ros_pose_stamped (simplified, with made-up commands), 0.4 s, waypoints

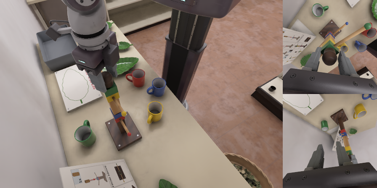R 367 -206 368, 50 50 -71, -70 71 1, 35. L 509 83 377, 1 0 -100, -96 -27 -1, 47. Base. Camera 644 333 694, -42 -38 -82, -65 76 -2
right_pose: {position: {x: 0.3672, y: -0.2064, z: 0.3678}, orientation: {x: -0.347, y: 0.857, z: 0.150, w: 0.352}}
right_gripper: {position: 0.0347}
left_pose: {position: {x: 0.5090, y: 0.0832, z: 0.3773}, orientation: {x: -0.797, y: 0.604, z: -0.003, w: 0.002}}
left_gripper: {position: 0.0473}
base: {forward: 0.0000, left: 0.0000, turn_left: 0.000}

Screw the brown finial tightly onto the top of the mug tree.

right_pose: {position: {x: 0.3673, y: -0.2065, z: 0.3677}, orientation: {x: -0.347, y: 0.857, z: 0.149, w: 0.351}}
left_pose: {position: {x: 0.5089, y: 0.0836, z: 0.3775}, orientation: {x: -0.969, y: 0.247, z: -0.004, w: 0.005}}
base: {forward: -0.0001, left: 0.0002, turn_left: 0.000}
